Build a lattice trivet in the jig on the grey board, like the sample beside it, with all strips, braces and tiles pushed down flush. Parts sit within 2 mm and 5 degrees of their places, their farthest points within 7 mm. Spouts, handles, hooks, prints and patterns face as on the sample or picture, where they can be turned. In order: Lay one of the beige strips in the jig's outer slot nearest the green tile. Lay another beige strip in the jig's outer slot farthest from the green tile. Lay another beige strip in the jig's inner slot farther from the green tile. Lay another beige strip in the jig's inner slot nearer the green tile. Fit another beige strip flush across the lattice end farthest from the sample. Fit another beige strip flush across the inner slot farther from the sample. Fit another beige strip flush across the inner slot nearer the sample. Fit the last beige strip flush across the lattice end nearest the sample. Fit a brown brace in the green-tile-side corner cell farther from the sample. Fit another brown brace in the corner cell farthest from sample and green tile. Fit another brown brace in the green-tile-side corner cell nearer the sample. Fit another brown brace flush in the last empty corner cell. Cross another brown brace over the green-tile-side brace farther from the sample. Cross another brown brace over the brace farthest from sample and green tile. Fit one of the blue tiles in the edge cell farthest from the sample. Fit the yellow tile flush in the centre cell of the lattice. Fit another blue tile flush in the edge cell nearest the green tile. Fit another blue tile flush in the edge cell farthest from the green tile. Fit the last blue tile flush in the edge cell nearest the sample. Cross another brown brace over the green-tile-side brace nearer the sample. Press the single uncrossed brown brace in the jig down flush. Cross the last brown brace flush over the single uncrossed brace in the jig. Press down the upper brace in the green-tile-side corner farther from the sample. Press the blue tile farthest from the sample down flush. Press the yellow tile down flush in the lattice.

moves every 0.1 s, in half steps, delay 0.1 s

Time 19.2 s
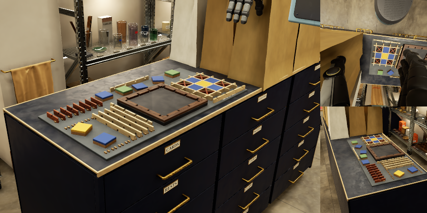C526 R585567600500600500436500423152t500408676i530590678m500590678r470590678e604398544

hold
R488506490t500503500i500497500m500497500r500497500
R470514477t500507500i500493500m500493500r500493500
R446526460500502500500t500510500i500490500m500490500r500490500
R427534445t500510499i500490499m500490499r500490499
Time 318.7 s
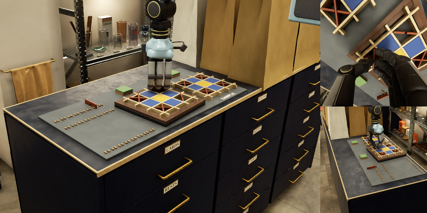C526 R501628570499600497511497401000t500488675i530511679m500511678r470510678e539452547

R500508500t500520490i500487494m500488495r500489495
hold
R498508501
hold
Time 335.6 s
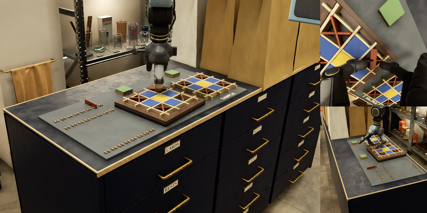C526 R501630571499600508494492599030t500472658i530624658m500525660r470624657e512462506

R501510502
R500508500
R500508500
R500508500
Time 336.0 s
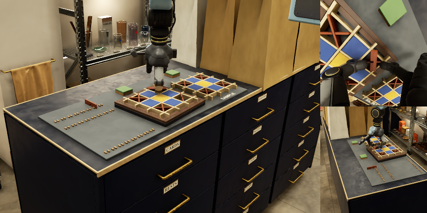C526 R501632571499600508494492599030t500472658i530624658m500525660r470624657e512464507

R501506502
R500500500
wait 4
Rt500499500
Rt500500499m500499500
Rt500504500m500496500
Rm500495500
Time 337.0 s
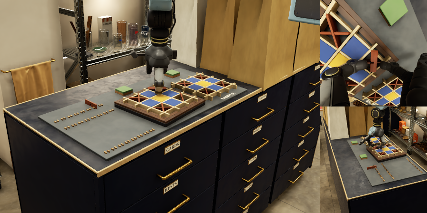C526 R501633571499600508494492599028t500473658i530624658m500524660r470624657e512464508

Rt500504500m500495500
Rt500504500m500495500
Rm500495500
Rt500503500m500495500
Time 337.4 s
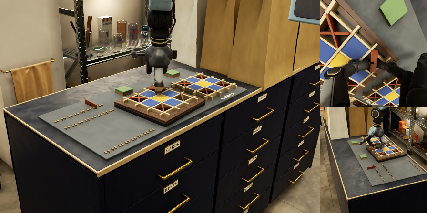C526 R501633571499600508494492599017t500478658i530624658m500518660r470624657e512464508

Rt500504500m500495500
Rt500504500m500495500
Rt500504500m500495500
Rt500500499m500499499
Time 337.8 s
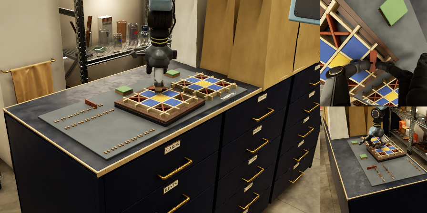C526 R501633571499600508494492599011t500480659i530624658m500514661r470624657e512464508

Rt500501498i500499501m500496497r500499501
Rt500502498i500495504m500495497r500494505
R500502500t500504498i500492507r500491507
Ri500492507m500495498r500491507
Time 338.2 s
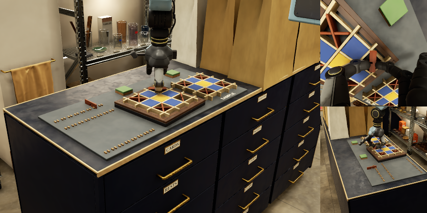C526 R501633571499600508494492599011t500480658i530621661m500514660r470621661e512464508

R500502500i500492506r500492506
Rr500492505
Rr500492505
Rr500493504
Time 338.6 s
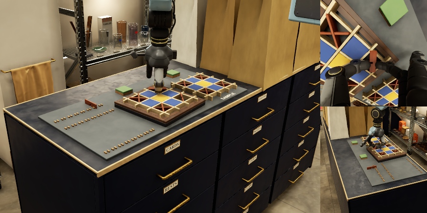C526 R501633571499600508494492599011t500480658i530608670m500514660r470609669e512464508

Rr500493504
Rt500503499m500494497r500493504
hold
hold
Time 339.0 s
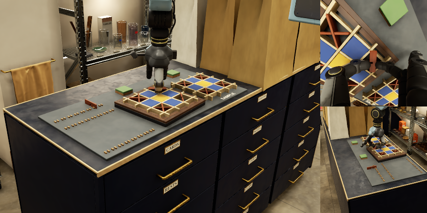C526 R501633571499600508494492599011t500480658i530607671m500514660r470602673e512464508

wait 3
R501498502
R501492502
R500486500
R500482500
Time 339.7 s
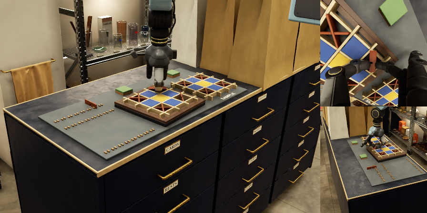C526 R501632572499600508494492599011t500480658i530607671m500513660r470600674e513463507

R502482499
R502482499
R500480500
R500480500
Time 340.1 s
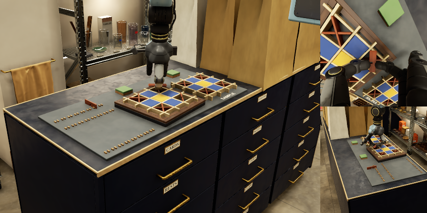C526 R501628571499600508494492599011t500480658i530607671m500513660r470600674e513460506

R500480500
R500482500
R500488500
hold
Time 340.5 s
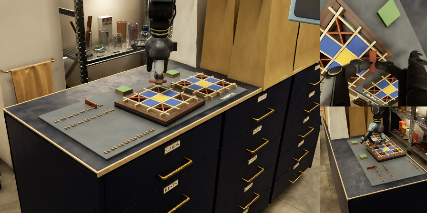C526 R501624571499600508494492599011t500480658i530607671m500513660r470600674e514457505

hold
hold
R496492505500496500500
R490486512500492500500
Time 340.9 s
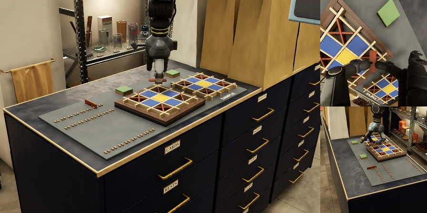C526 R501624572499600508493492599011t500480658i530607671m500513660r470600674e514457505

R482486522500482500500
R475492531499470498500
R467496541497460499500e504516525
R459498548497452499500
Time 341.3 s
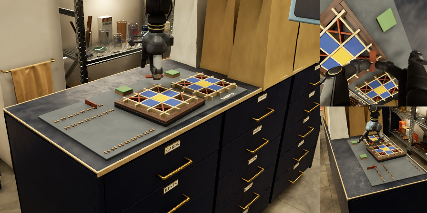C526 R496622577498600507474493596011t500480658i530607671m500513660r470600674e514458508

R456502554497448499500
R453508553497444499500
R457520551497444499500
R463532546497446499500
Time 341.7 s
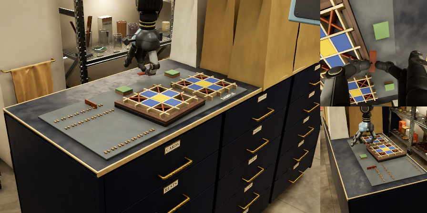C526 R487624588497600504439495579011t500480658i530607671m500513660r470600674e516465517

R473544531497456499500
R483548520500470500500
R491546509501484502500e498544514
R496538502e497534508
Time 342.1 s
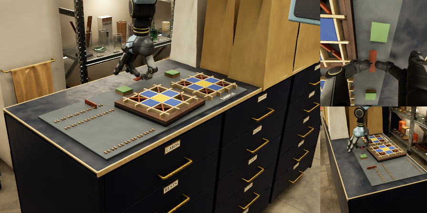C526 R483633593497600502422497563011t500480658i530607671m500513660r470600674e517475524

R502522499
hold
hold
hold
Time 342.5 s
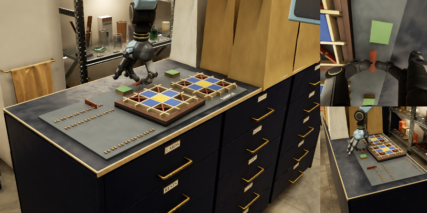C526 R483636593497600502422496562011t500480658i530607671m500513660r470600674e517477524

hold
R500504500
R500510500
R499512498
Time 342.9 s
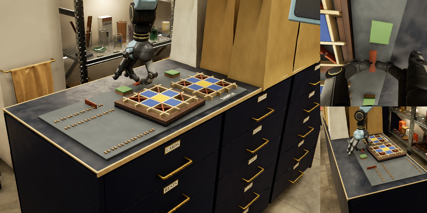C526 R483636593497600502422496563011t500480658i530607671m500513660r470600674e517477524

R500512500
R502512499
R502512499
R500500500
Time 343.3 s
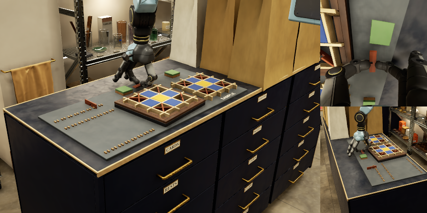C526 R483639593497600502422496562010t500480658i530607671m500513660r470600674e517480525

hold
hold
hold
hold
hold
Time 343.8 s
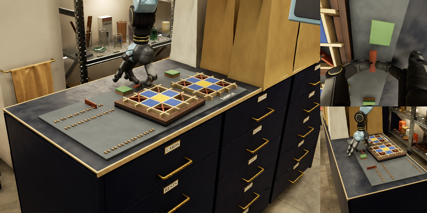C526 R483639593497600502422496563010t500480659i530607671m500514660r470600674e517480525

hold
Rt500502499i500502499m500498499
R500498500t500499500i500501500m500500501
Rm500501500
hold
Rt500497500i500506496m500505500r500508495
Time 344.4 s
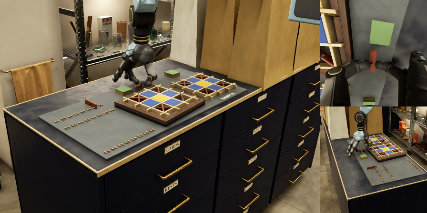C526 R483638593497600502422496563011t500480658i530607671m500514660r470600674e517479525

Rt500495500i500508494m500506500r500511494
Rt500492500i500511492m500509500r500515490
Rt500487502i500510492m500510500r500514490
Rt500487502i500507494r500512491
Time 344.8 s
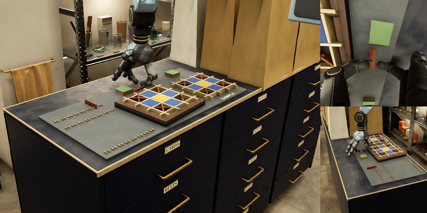C526 R482638593497600502422496563022t500476658i530614666m500521660r470613666e517479525

Rt500487502i500505496r500509493
Rt500489502i500506495
R505506497500500500500i500506495r500502498
Rt500493501i500505496
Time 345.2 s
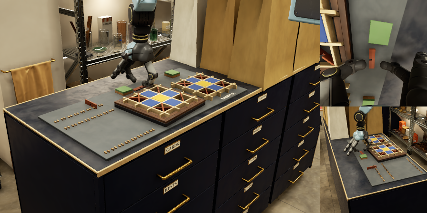C526 R482637593497600502422497563036t500468658i530618663m500527660r470623658e516479525

Rt500495500i500505496
Rt500496500i500505496
Rt500497501i500503497
hold
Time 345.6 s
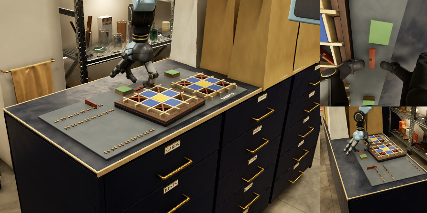C526 R482637593498600501422498563038t500466657i530623658m500527660r470624657e516480525

Rt500498502
R503506496t500499502
hold
Rt500499502
Rt500499501
R502504499t500500501
R502500499
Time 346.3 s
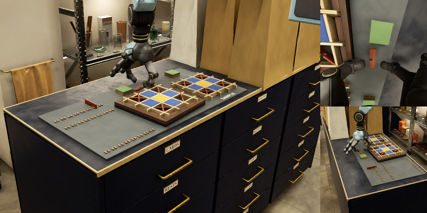C526 R483637593498600501422498563037t500467658i530625657m500527660r470624657e516480525

R502496499
R502488499t500500501
R500480500
R500472500t500501500
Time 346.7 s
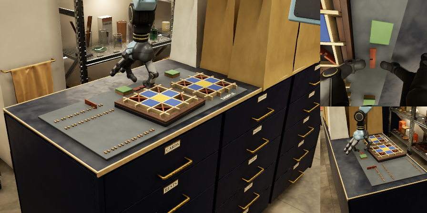C526 R483636593497600502422497563037t500467659i530625657m500527660r470624657e517477524

R500464500t500503499
R500456500
R500454500
R498452501
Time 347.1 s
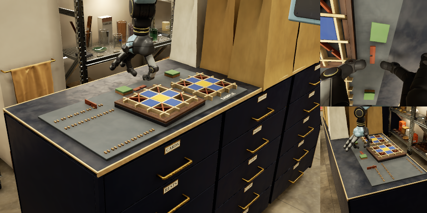C526 R483628593497600502422496563035t500469658i530625657m500527660r470624657e517470523

R500456500
R499458498e499472485
R501472497
R500486500
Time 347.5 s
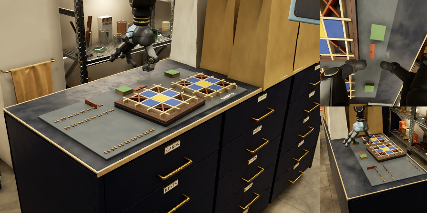C526 R483619593497600502422496562034t500470658i530625657m500527660r470624657e518464521

hold
hold
hold
Rt500497504i500498502m500503503r500498502
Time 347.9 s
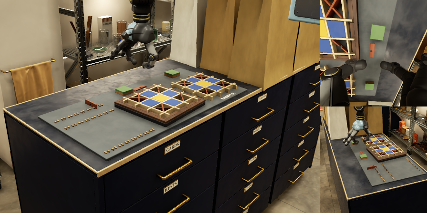C526 R483618593497600502422497562034t500470658i530625657m500527660r470624657e518463521

Rt500484514i500490508m500518513r500490508
Rt500461520i500478516m500541519r500478515
Rt500448515i500471518m500552514r500475516
Rt500457506i500476513m500543504r500476513
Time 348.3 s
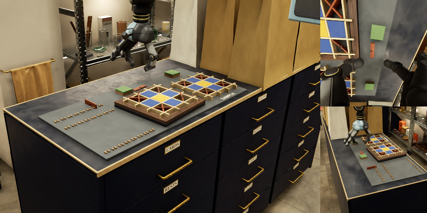C526 R483618593497600502422497562087t500446676i530610668m500556678r470610668e518464521

Rt500475499i500485507
R500500500t500486497m500510498
hold
hold
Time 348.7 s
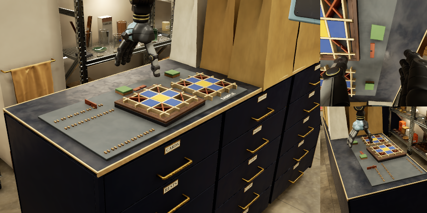C526 R483618593497600502422497562152t500410677i530591678m500589678r470591678e518464521

R502500499t500499499 B501500500
R504500495 B503500500
R510500493 B506500500
R514500488 B509500500
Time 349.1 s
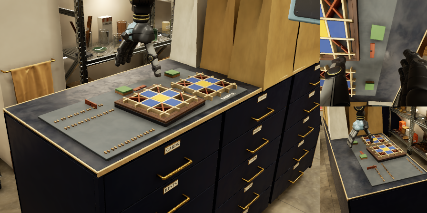C526 R483618593497600502422496562152t500408676i530591678m500590678r470591678e517463521

R518500486 B511500500
R520500483 B513500500
R522500482 B515500500
R524500481 B516500500
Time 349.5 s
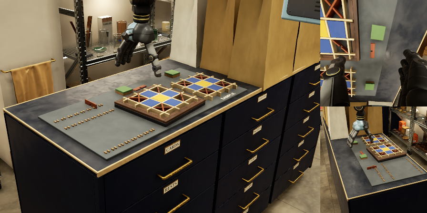C526 R483618593497600502422496562152t500407676i530591678m500590678r470591678e514459524

R522500482 B515500500
R522500482 B515500500
R520498483 B514500500
R518500486 B512500500
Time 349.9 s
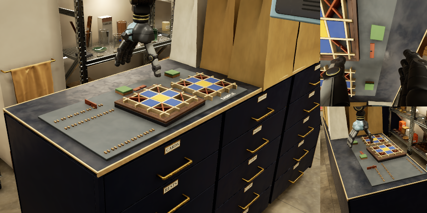C526 R483618593497600502422496562152t500407676i530591678m500590678r470591678e510456528

R514502488 B509500500
R512500492 B506500500
R506498495 B503500500
hold
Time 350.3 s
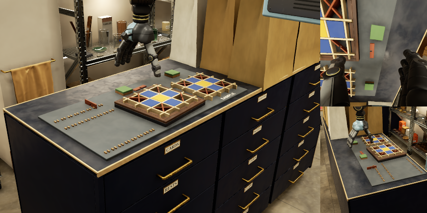C526 R482619593497600502422496562152t500407676i530591678m500590678r470591678e509454530

hold
hold
R500498500
Re503502496
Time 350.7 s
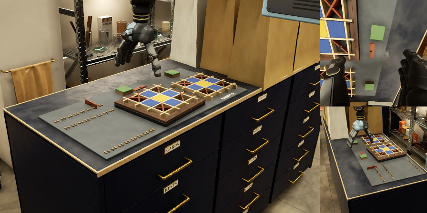C526 R483618593497600502422497562152t500407676i530591678m500590678r470591678e509454530

Re504504494
Re504508491
Re505508488
Re505510488
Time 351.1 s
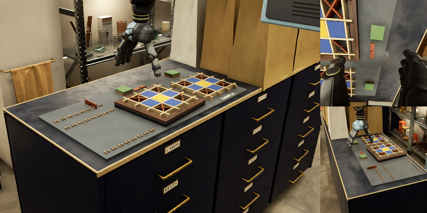C526 R483618593497600502422496562152t500407676i530591678m500590678r470591678e510455528

R500500500e504508491
Re502504495
hold
hold
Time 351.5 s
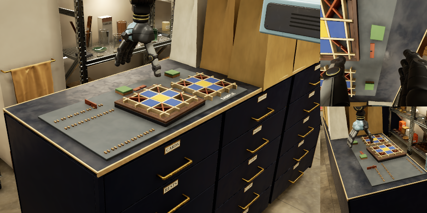C526 R482618593497600502422496562152t500407676i530591678m500590678r470591678e510456527

hold
hold
R500488500497500495500t500503500i500497500m500497500r500496500
R499478498493500490500t500507500i500493500m500493500r500493500
R496486497483500480500t500509500i500491500m500491500r500491500
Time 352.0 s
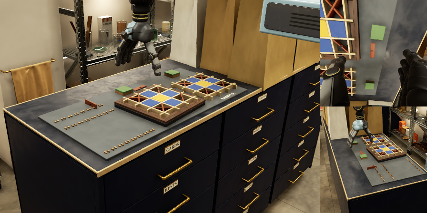C526 R482616593500600500422500562152t500411676i530587678m500587678r470586678e509456525

R495504498476500470500t500510500i500490500m500490500r500490500
R495518503469500462500t500509500i500490500m500490500r500490500e481596532
R493520504468500460500t500508500i500490500m500490500r500490500e491608554
R498518505469500462500t500507500i500489500m500490500r500490500e498616557
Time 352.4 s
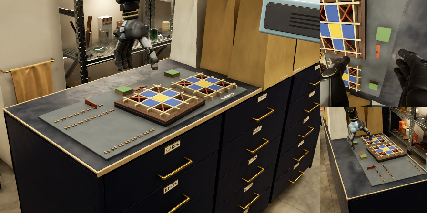C526 R482617592521596483425526560131t500421676i530575678m500575679r470575678e506468527

R497516504470500464500t500506500i500489500m500489500r500489500
R496516502474500466500t500507500i500489500m500489500r500489500
R498518501476500470500t500507499i500489500m500489500r500489500
R499516503478500475500t500508499i500489500m500489500r500489500
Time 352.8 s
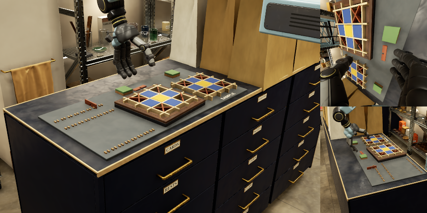C526 R482620592545582464436558551108t500430677i530560678m500560678r470561678e507498540

R501516502482500478500t500508499i500489500m500489500r500489500
R500526500489500488500t500509500i500489500m500489500r500488500
R501532497t500510500i500488500m500489500r500488500
R502522499497502499500t500511500i500490500m500490500r500495500
